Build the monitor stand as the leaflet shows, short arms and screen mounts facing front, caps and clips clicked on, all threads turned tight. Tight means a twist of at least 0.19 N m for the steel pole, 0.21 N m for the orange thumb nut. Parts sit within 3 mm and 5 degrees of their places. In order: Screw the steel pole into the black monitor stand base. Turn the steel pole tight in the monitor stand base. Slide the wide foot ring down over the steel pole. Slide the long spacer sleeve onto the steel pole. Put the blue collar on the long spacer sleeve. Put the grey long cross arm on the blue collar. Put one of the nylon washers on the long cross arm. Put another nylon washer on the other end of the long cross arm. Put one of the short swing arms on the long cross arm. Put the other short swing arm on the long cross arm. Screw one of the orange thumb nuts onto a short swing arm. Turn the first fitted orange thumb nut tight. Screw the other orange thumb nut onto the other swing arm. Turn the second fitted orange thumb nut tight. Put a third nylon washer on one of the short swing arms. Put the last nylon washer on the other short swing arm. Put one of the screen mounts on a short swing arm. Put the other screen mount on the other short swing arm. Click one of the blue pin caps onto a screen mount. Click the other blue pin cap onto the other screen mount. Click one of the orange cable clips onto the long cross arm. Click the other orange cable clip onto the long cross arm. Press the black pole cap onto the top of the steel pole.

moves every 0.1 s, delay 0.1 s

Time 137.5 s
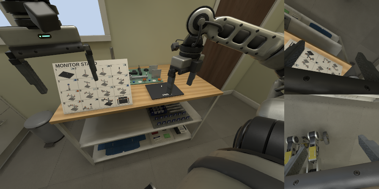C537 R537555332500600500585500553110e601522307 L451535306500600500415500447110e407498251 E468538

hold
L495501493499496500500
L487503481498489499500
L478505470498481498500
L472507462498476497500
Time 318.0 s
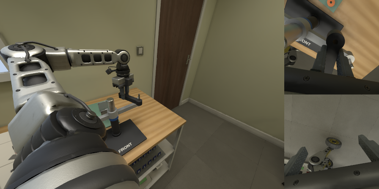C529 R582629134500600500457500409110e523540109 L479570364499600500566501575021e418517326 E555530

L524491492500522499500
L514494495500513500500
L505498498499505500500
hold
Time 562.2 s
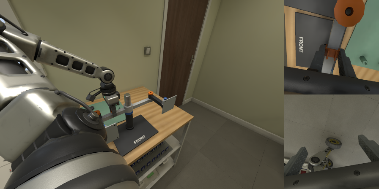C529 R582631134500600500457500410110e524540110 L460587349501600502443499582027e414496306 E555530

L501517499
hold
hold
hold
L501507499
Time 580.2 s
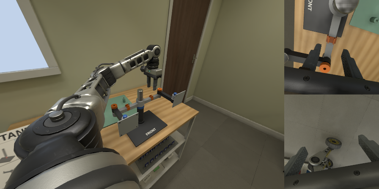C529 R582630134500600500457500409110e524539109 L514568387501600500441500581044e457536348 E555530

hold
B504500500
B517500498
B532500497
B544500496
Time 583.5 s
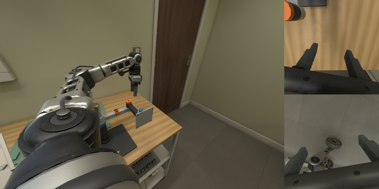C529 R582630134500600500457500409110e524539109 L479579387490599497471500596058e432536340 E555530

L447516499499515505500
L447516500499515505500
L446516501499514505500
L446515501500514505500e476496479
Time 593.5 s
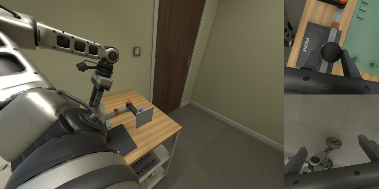C529 R582630134500600500457500409110e524539109 L445562337462588471440500580041e416492304 E555530

L500505500
L500505500
L500506500
L500500500
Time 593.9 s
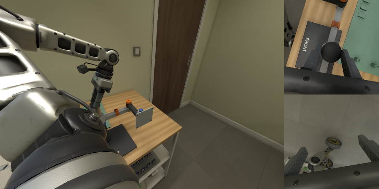C529 R582630134500600500457500409110e524539110 L445563337462588472440499580041e416493305 E555530

hold
hold
hold
hold
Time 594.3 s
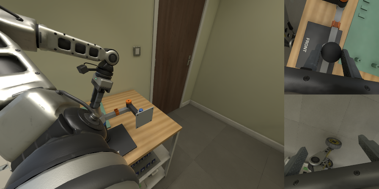C529 R582630134500600500458500409110e524539109 L445564337462588471440500580041e416493305 E555530

hold
hold
L500499500
hold
hold
L500499500501500501517
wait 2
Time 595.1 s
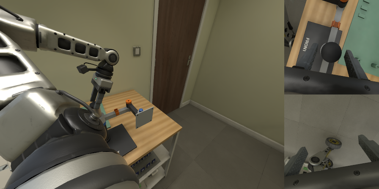C529 R582630134500600500457500409110e524539109 L445563337462588471439500580058e416493305 E555530

hold
hold
hold
L500493499
L501482499499499499500
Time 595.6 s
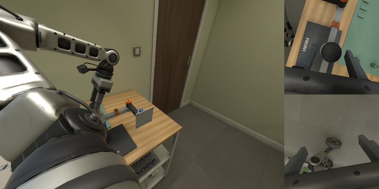C529 R582630134500600500457500409110e524539109 L445562337462588472440499580058e417492304 E555530

L507473495500492499500
L516470488500482500500
L523472482500474501500e505491495
L527477480500470500500e501497497
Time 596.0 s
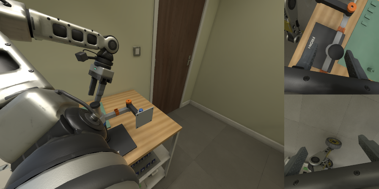C529 R582630134500600500458500409110e524539109 L451550332470588464422499563058e418488301 E555530

L528481480500469500500e496504498
L529482480499469500500e492510500
L528482481499469499500e489512500
L527482482500470500500e488512499
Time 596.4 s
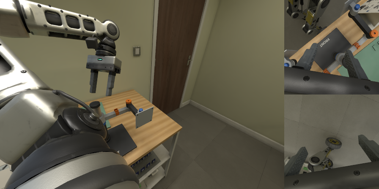C529 R582630134500600500457500409110e524539109 L464541323490588454402500520058e415491300 E555530

L524485484500474500500e491511499
L519488488499479500500e493508498
L512492493499486500500e496505499
Le498503500
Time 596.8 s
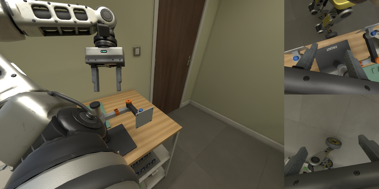C529 R582630134500600500457500409110e524539109 L472536318505588453401500489058e412495300 E555530

hold
hold
hold
hold
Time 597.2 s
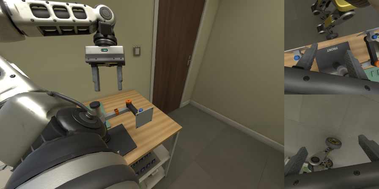C529 R582630134500600500457500409110e524539109 L472536317505588453401500488058e412495300 E555530

L500500500
hold
hold
hold
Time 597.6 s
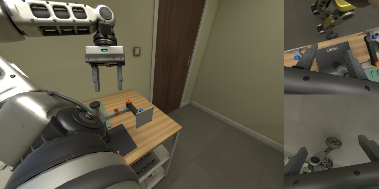C529 R582630134500600500457500409110e524539109 L472536317505588453401500488058e412495300 E555530

done
